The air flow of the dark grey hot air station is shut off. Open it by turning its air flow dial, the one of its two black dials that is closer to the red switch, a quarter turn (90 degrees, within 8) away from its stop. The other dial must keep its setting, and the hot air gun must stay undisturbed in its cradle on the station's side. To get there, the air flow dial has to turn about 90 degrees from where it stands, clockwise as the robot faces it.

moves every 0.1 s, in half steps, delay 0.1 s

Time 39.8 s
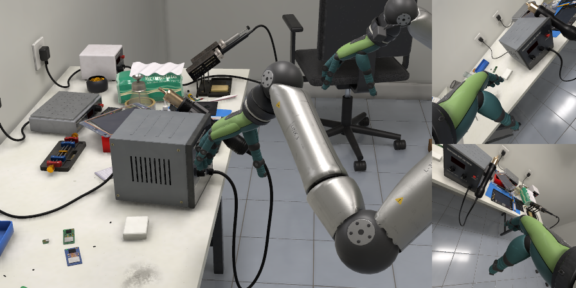C526 R577665650500600501411500545096t515488623i521606624m504606625r487607622l472604602e671662654 L506666557501600500589500455096t515512623i521394624m504394625r487393622l472396602e554655472

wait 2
Li501500500r500511501l500502501
Li502500500m501500500r500542494l502524507
Li502500500m502500500r502563467l506554496
Lr503550448l507560468
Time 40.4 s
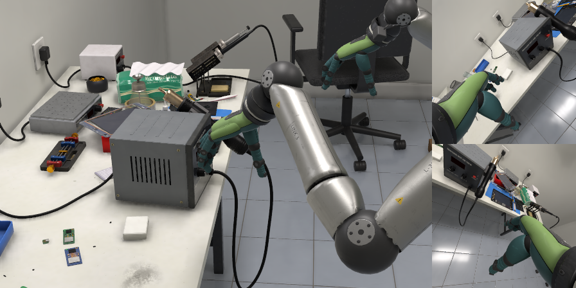C526 R577665650500600501411500545096t515488623i521606624m504606625r487607622l472604602e671662654 L506666557501600500589500455096t515512623i523395624m505394625r487424619l473412608e554655472

Ll505537455
Ll501510466
Ll500500486
Li500502501r500499495l500499494
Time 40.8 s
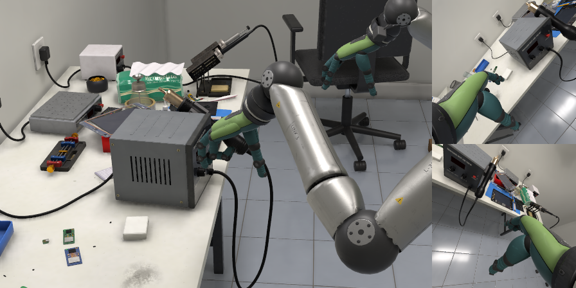C526 R577665650500600501411500545096t515488623i521606624m504606625r487607622l472604602e671662654 L506666557501600500589500455096t515512623i523394624m506394625r490461571l478462564e554655472

L504504511498504503500t500494501i500509501m500506500
L511510526494508511500t500489501i500514501m500512500
L518516543490514517500t500488501i501512500m500512500
L521522553488518523500t500487500i501510500m500512500
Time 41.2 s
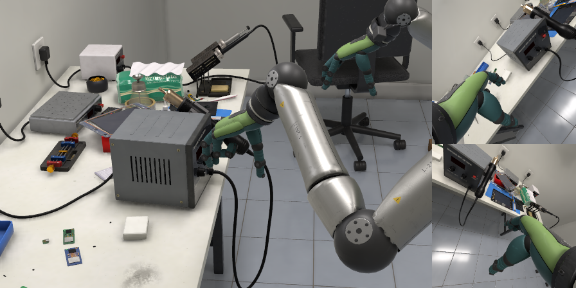C526 R577665650500600501411500545096t515488623i521606624m504606625r487607622l472604602e671662654 L508668560495600497587503451084t515504624i523407626m506403625r490460566l479461560e554656474

L523526557485520527500t500488500i500511500m500512500
L523526557484522528500t500487500i500511500m500512500
L520524557485522527500t500488500i500511500m500512500
L516524552485520527500t500489500i500510500m500512500
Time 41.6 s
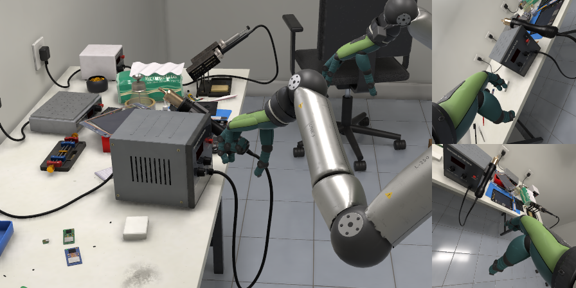C526 R577665650500600501411500545096t515488623i521606624m504606625r487607622l472604602e671662654 L512673572475596489577513437054t515488624i524420626m506418625r490460566l479461560e554659481

L516526552485522527500t500491500i500506500m500505500
L515524551485522527500t500498500i500503500m500505500
L512522548485522527500t500498500i500501500
L510522544485522527500t500497499i500503499m500503499l500500499
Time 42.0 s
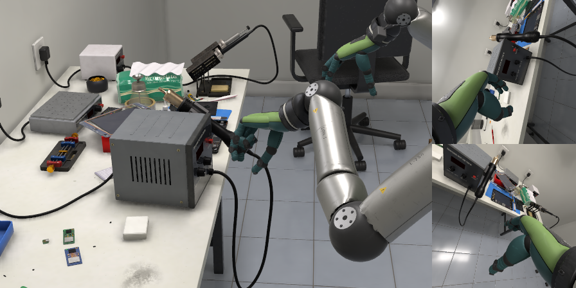C526 R577665650500600501411500545096t515488623i521606624m504606625r487607622l472604602e671662654 L514678583454587484562519424037t515480624i524428626m506427625r490460566l479461560e554661488

L508522543485520527500t501488497i499507498m500506498r500500497l501500498
L506524542485520527500t500498500i500501500m500501500r500499500l501500500
L503522540485522527500t500503501i500497501m501498501r500500501l500500501
L501520538487522525500
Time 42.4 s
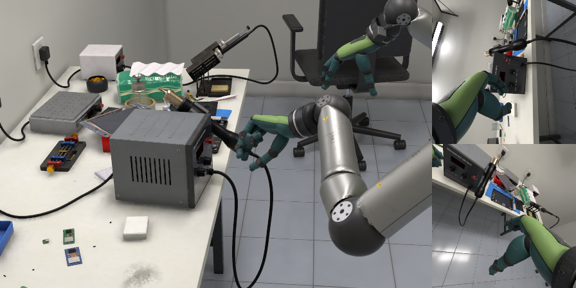C526 R577665650500600501411500545096t515488623i521606624m504606625r487607622l472604602e671662654 L515682593435574483545520413027t515474623i523431625m506431625r490460565l479461559e555663494

L500520537485522527500e495496514
L498520533485522527500e495494514
L495520531485522527500e496496512
L495520531485522527500e497496510
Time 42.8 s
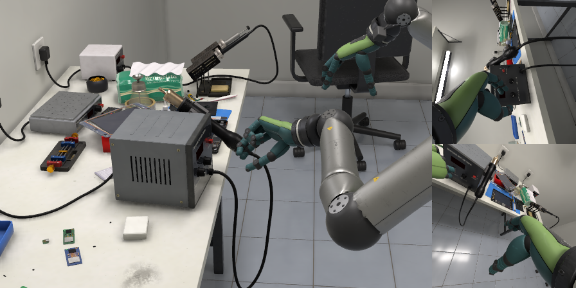C526 R577665650500600501411500545096t515488623i521606624m504606625r487607622l472604602e671662654 L514686601419558488527517405034t515478624i524428626m507428625r490460566l478461560e554662497

L491520528487520525500
L488518526485522527500
L487516525485522527500
L483516523485522527500
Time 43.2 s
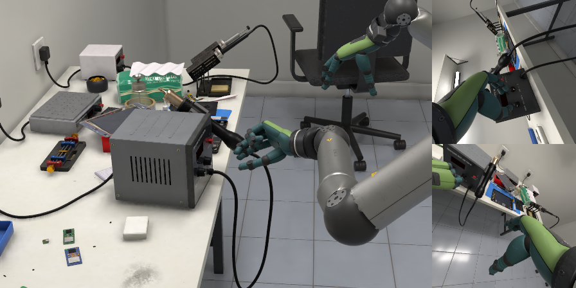C526 R577665650500600501411500545096t515488623i521606624m504606625r487607622l472604602e671662654 L512689607409541495511511401034t515478624i524428626m507428625r490460566l478461560e554661500

L482518521485522527500
L481516519485522527500
L480514517487520525500
L475514517485520527500
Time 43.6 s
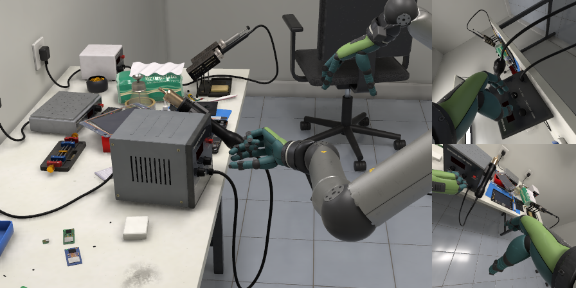C526 R577665650500600501411500545096t515488623i521606624m504606625r487607622l472604602e671662654 L508692612403522507493500400034t515478624i524428626m507428625r490460566l478461560e553660501

L475514514485520524500
L478512509487518520500
L481506506491514516500
L486506505494510511500
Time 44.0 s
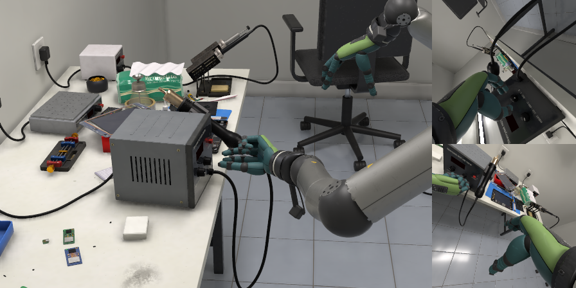C526 R577665650500600501411500545096t515488623i521606624m504606625r487607622l472604602e671662654 L503694615402504520479486403034t515478624i524428626m507428625r490460566l478461560e552659502

L490504503495506506500
L496502502498504503500
hold
L498500499
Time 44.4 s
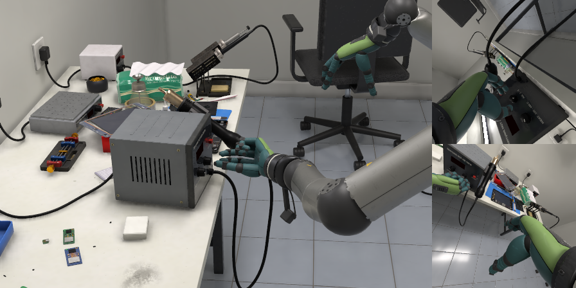C526 R577665650500600501411500545096t515488623i521606624m504606625r487607622l472604602e671662654 L501694616403500525476483405034t515478624i524428626m507428625r490460566l478461560e551658502

Le496494502
hold
hold
L497502500
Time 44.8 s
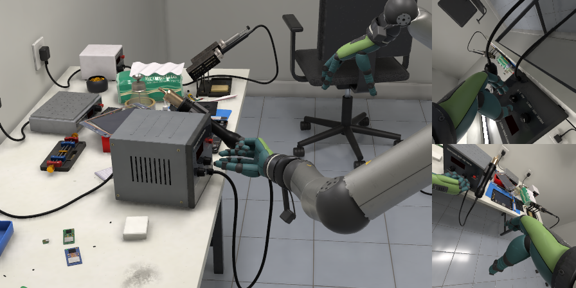C526 R577665650500600501411500545096t515488623i521606624m504606625r487607622l472604602e671662654 L501694616403500525476483405034t515478624i524428626m507428625r490460566l478461560e551657502

L485504504
L474508508499498502500
L473506510
L477502508
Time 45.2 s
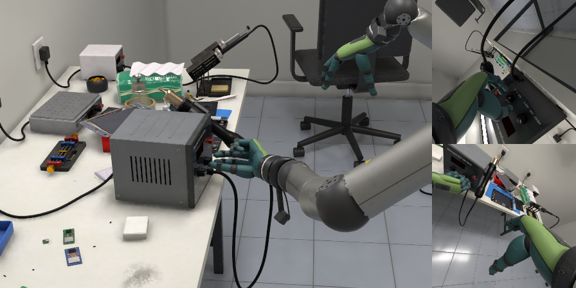C526 R577665650500600501411500545096t515488623i521606624m504606625r487607622l472604602e671662654 L497696617403500524477482404034t515478624i524428626m507428625r490460566l478461560e551658504

L485500504
L493500502
hold
hold
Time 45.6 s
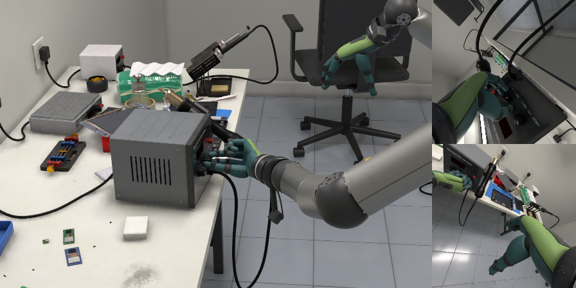C526 R577665650500600501411500545096t515488623i521606624m504606625r487607622l472604602e671662654 L494695618403500524477482404034t515478624i524428626m507428625r490460566l478461560e551657506

hold
Lt500495500i500506500m500505500
hold
Lt500495500i500506500m500505500
Lt500496500i500506500m500505500
Lt500496500i500506500m500505500
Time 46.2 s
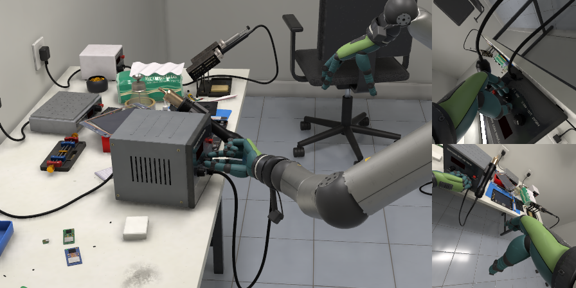C526 R577665650500600501411500545096t515488623i521606624m504606625r487607622l472604602e671662654 L494695618403500524477482404025t515474624i524434626m507433625r490460566l478461560e551657506

Lt500496500i500506500m500505500
Lt500496500i500501500m500505500
Lt500496500m500506500
Lt499500500i500503499m500501500
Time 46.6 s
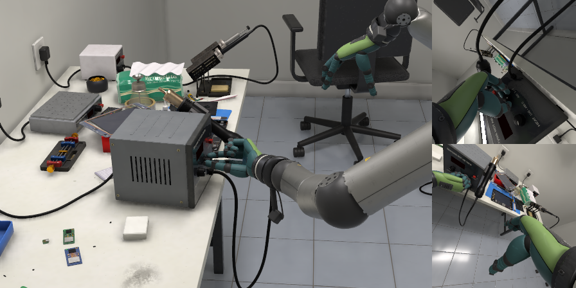C526 R577665650500600501411500545096t515488623i521606624m504606625r487607622l472604602e671662654 L494696618403500524476482404015t516469624i524439626m507438626r490460566l478461560e551657506

Lt500494498i499508498m499503498r500500499l500500499
Lt501489496i499510497m499506496r500500497l501500497
Lt501488496m499507497
L500500497496500502500t501487496i498510497m500507497r500500497l501499497
L501500498489500504500t501486496m500507497r500500497l501500497
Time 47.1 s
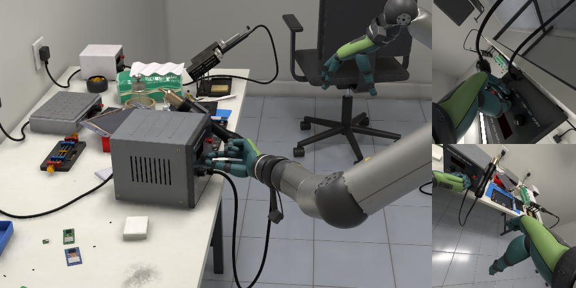C526 R577665650500600501411500545096t515488623i521606624m504606625r487607622l472604602e671662654 L494696618403500524477482404011t515467624i525440626m506440625r490460564l479461557e551657506

L500500500481500506500t501485495i497511496r500500497l500500498
L500500500472500507500r500500497l500500498
L500500500466500509500t501488496i498509497m500506497r500500497l500500498
L500500500463500510500t501491497i498508498m500505498l500499498
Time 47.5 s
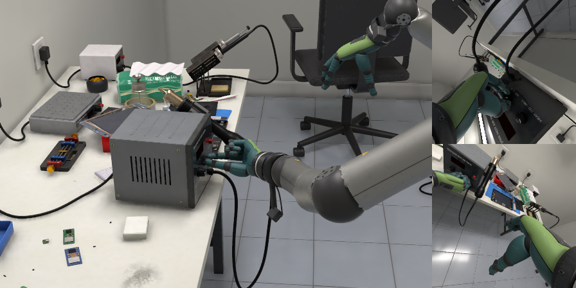C526 R577665650500600501411500545096t515488623i521606624m504606625r487607622l472604602e671662654 L494696618403499524477469408011t515466624i524440626m506440625r490460560l479461554e549654507

L500500500464500508500r500499498l500499498
L500500500464500508500
L501500498466500509500t502490497i499508497r499499499l500499499e482458524
L500500500466502509500
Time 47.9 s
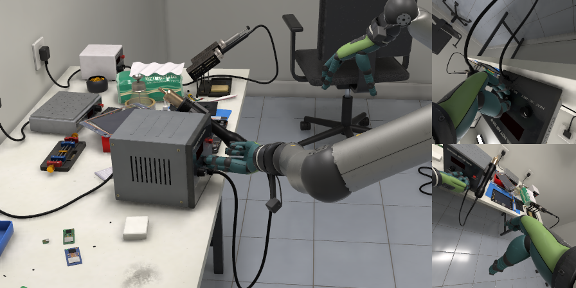C526 R577665650500600501411500545096t515488623i521606624m504606625r487607622l472604602e671662654 L494696618403498525480446418012t515467624i524440626m506441625r491460558l479460552e545646511

L500500500464502508500t502489497r500499499l500499499
L501500498464500508500
L500500500463500510500r500499499
L500500500466500509500r499499499
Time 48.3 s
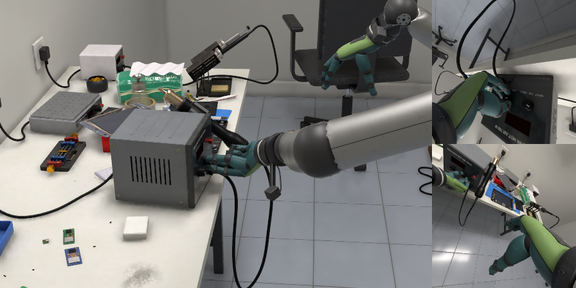C526 R577665650500600501411500545096t515488623i521606624m504606625r487607622l472604602e671662654 L494695618404498526485423438011t515467624i524441626m506441625r490459557l478458551e542638517

L500500500466500509500
L500500500464502508500
L500500500464502508500
L500500500464500508500
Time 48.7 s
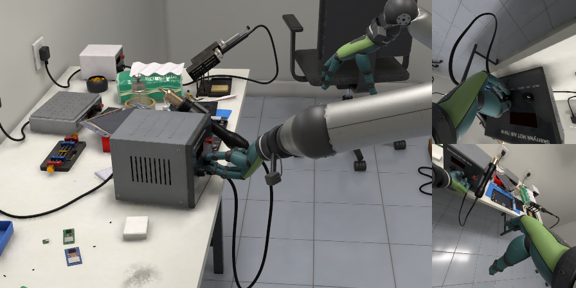C526 R577665650500600501411500545096t515488623i521606624m504606625r487607622l472604602e671662654 L494695619404498528491408461011t515467624i524441626m506441625r490458556l478458551e542633524

L500500500467500508500
L500500500465502507500
L500502500464502508500
L500502500464500508500
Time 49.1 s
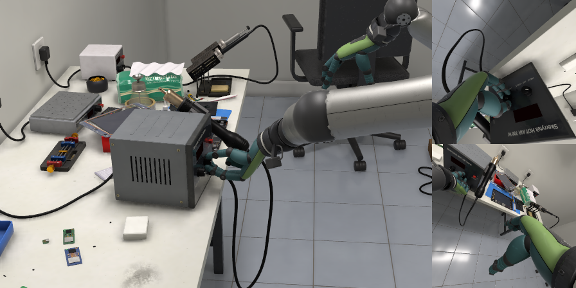C526 R577665650500600501411500545096t515488623i521606624m504606625r487607622l472604602e671662654 L494695619404499530497401487011t515467624i524441626m506441625r490458556l478458551e544630532

L500500500467500508500t501488496r500499500
L500500500471500506500t501486495i498508497e513492532
L500502500478502506500t501488496i498507498e511492526
L500502500485502504500e508498516
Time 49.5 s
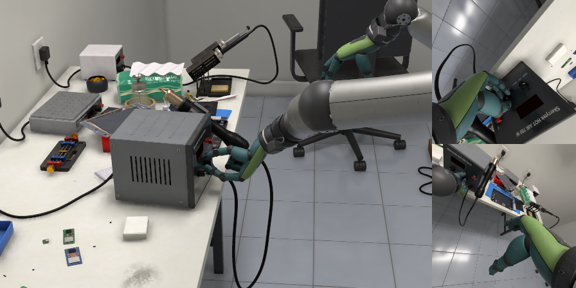C526 R577665650500600501411500545096t515488623i521606624m504606625r487607622l472604602e671662654 L494695619405501530503401512011t515468624i524441625m506441625r490457556l478458551e547628539

L500500500492500501500
Lt502485496i498508497
Lt501487496i498507497
Lt501488497i499507498m500503499
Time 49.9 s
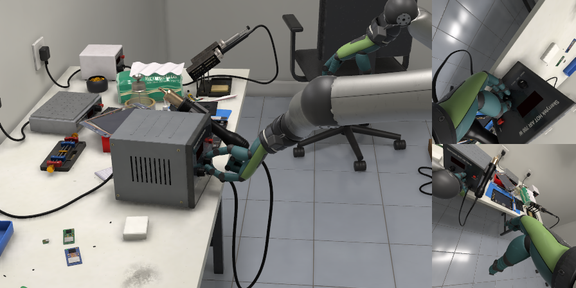C526 R577665650500600501411500545096t515488623i521606624m504606625r487607622l472604602e671662654 L494695619405501531505402519011t515468624i524441625m506441625r490457556l478458551e548628541

hold
Lt501494498i499504499m500502499
L500500500t500500499i499500500m500500499
Lt500501500i499499500m500499500
Lt500501500i500498500m500498500
Lt500502500i500498499m500498500
Lt500502500i500497500m500497500
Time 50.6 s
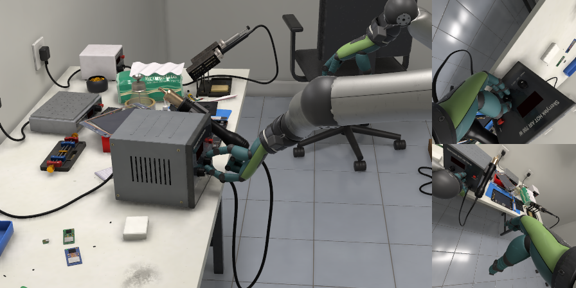C526 R577665650500600501411500545096t515488623i521606624m504606625r487607622l472604602e671662654 L494696619405501531505402519015t515470624i524439626m506440625r490457556l478458551e548628541

Lt500508500i500491500m500491500r500501502l500501503
Lt500512500i500487500m500487500r500502506
L506500499t500509500r500501505l501502506
L514500495m500494500l500501503
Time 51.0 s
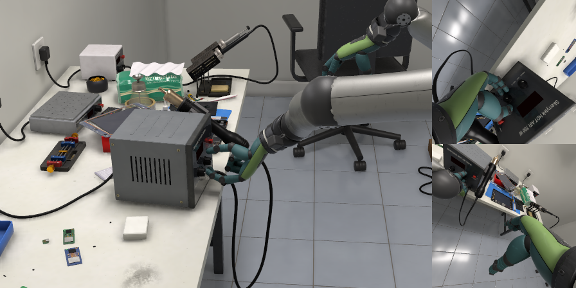C526 R577665650500600501411500545096t515488623i521606624m504606625r487607622l472604602e671662654 L494696619405501531505402519036t515479624i524428626m506428625r490459560l478459554e548628541

L528498493r500500502l500500503
L543496489r500500502l500500502
L557490483r500500502
L571484475r500500502l501500501
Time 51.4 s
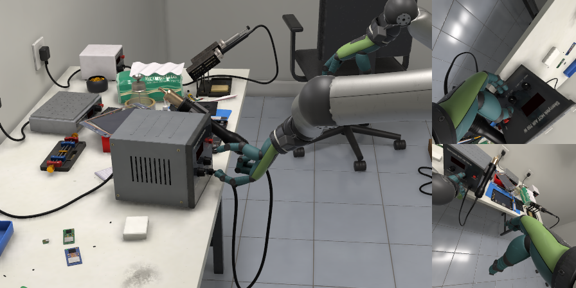C526 R577665650500600500411500545096t515488623i521606624m504606625r487607622l472604602e671662654 L502695617405501531505402519042t515482624i524425625m506425625r490459563l478460558e547627539

L574476470l501500501
L572474466r500500501e488478486
L563474469r500501501
L544478478l500501501
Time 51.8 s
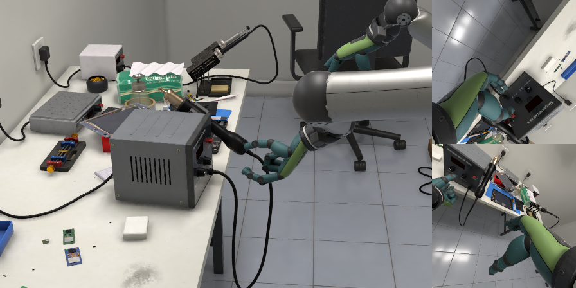C526 R577665650500600500411500545096t515488623i521606624m504606625r487607622l472604602e671662654 L518690610405501531505402519042t515482624i524425625m506425625r490459565l479460559e544623535

L525486486r500501501
L512494494
hold
hold
